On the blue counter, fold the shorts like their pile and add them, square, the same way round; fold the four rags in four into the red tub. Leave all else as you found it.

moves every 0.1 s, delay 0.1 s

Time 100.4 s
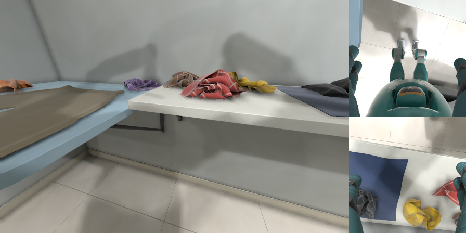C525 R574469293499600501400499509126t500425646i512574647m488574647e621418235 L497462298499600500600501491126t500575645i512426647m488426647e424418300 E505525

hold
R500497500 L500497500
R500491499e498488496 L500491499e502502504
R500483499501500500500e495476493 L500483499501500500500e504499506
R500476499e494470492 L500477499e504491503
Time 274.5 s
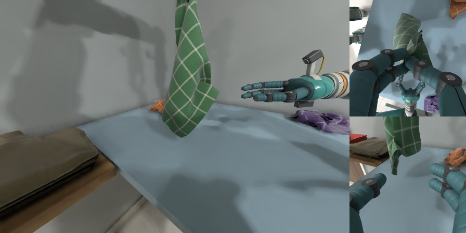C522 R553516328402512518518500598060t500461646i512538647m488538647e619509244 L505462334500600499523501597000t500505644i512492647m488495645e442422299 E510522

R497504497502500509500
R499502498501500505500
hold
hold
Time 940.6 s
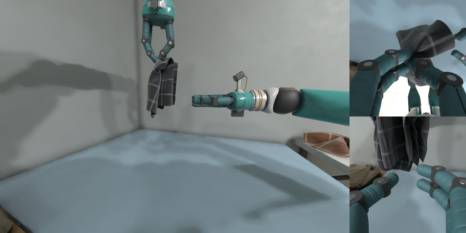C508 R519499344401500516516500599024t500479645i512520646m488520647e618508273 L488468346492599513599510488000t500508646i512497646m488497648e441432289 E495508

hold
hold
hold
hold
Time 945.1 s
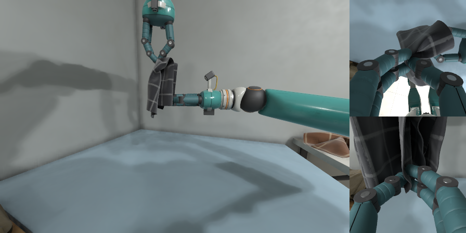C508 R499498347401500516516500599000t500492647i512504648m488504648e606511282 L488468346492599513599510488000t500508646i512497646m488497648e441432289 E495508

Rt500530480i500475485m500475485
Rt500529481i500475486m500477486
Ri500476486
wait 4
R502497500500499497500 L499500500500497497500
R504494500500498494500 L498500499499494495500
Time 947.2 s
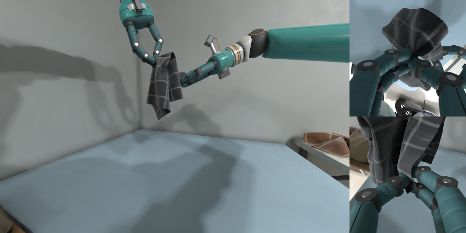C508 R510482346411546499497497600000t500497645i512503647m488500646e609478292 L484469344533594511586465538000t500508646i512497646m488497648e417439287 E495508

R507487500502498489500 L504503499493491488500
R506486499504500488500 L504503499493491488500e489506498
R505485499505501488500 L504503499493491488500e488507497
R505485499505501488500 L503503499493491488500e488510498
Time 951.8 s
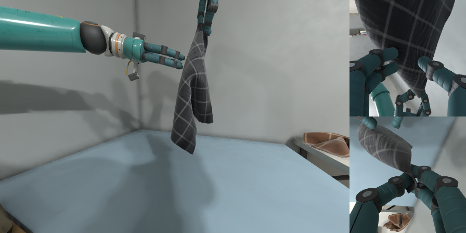C508 R524446346492594534492466594000t500499644i512504648m488500646e584430294 L504473342597524508497482598031t500525645i512477646m488477646e397473283 E495508

Lt500497500i500501500m500501500
Lt500497500
hold
hold
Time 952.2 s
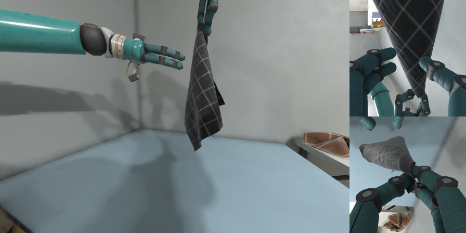C508 R524446346492594534492466594000t500499644i512504648m488500646e584430294 L504473342597523508496483599031t500525645i512476646m488477646e398473283 E495508

hold
hold
hold
hold
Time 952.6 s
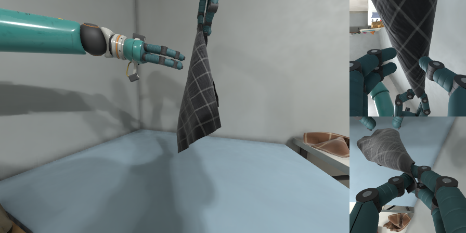C508 R524446346492594534492466594000t500499644i512504648m488500646e584430294 L504473342597523508496483598030t500524645i512477646m488477646e398473283 E495508

hold
hold
hold
hold
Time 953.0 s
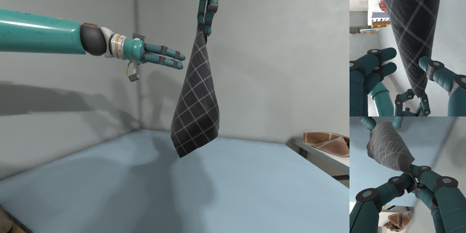C508 R524446346492594534492466594000t500499644i512504648m488500646e584430294 L504473342597523508496483598030t500524645i512477646m488477646e398473283 E495508

hold
hold
hold
hold
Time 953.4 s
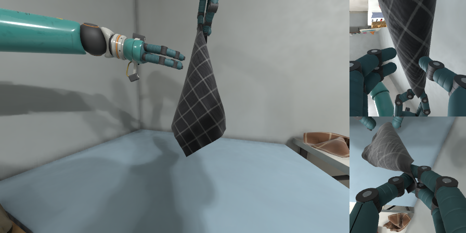C508 R524446346492594534492466594000t500499644i512504648m488500646e584430294 L504473342597523508496483598030t500524645i512477646m488477646e398473283 E495508

hold
L495502499499499499500
L491504498498499499500
L486507497496499498500
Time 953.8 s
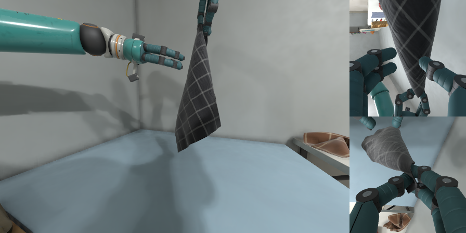C508 R524446346492594534492466594000t500499644i512504648m488500646e584430294 L503473342597523508496484599030t500524645i512477646m488477646e397474283 E495508

L482508497495498496500
L480509497495497496500
L481510497494498496500
L481510497494498496500
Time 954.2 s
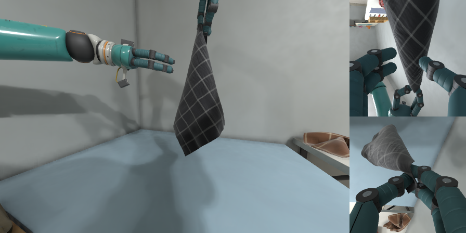C508 R524446346492594534492466594000t500499644i512504648m488500646e584430294 L495477341598519510492491599030t500524645i512477646m488477646e391477278 E495508

L482510497495498496500
L487513497497498497500
L492517497498498498500
L496520497499498498500
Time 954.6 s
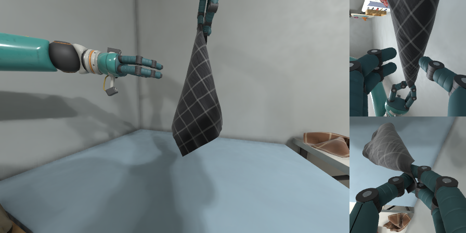C508 R524446346492594534492466594000t500499644i512504648m488500646e584430294 L488481339598514512489498599030t500524645i512477646m488477646e386482273 E495508

L498521497500499497500
L499521497500499497500
L499521498500498498500
L499521497501498498500
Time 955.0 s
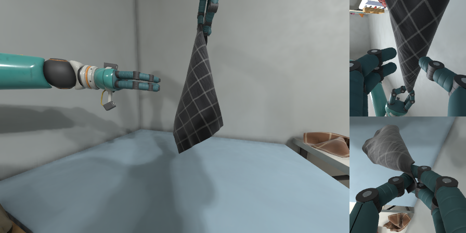C508 R524446346492594534492466594000t500499644i512504648m488500646e584430294 L487490338598510514486500599030t500524645i512477646m488477646e385489270 E495508

L499521497
L499517498500499499500
L499512499500499499500
L500507499
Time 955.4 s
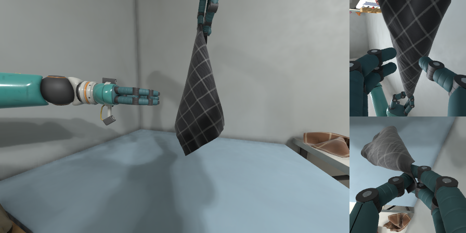C508 R524446346492594534492466594000t500499644i512504648m488500646e584430294 L486499337598508516484499599030t500524645i512477646m488477646e385496267 E495508

hold
hold
hold
hold
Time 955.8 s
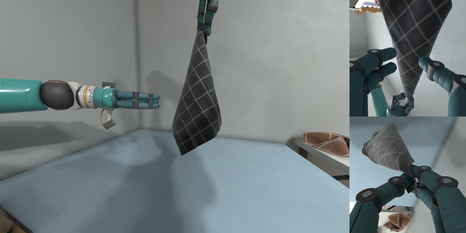C508 R524446346492594534492466594000t500499644i512504648m488500646e584430294 L486501337598507517483499599030t500524645i512477646m488477646e385497267 E495508

hold
hold
hold
hold
